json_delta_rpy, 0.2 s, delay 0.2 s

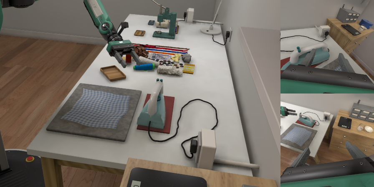R 449 -35 461, 41 69 -60, 91 -37 20, 110. L 389 578 237, 91 -1 -41, 4 -99 11, 70. Camera 1315 -102 759, -68 54 -50, 60 80 4

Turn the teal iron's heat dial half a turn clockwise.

{"left": {"position": {"x": 10.9, "y": 2.9, "z": -14.2}, "rotation": {"roll": 1.0, "pitch": 1.0, "yaw": 8.2}, "grip": 0.47}}
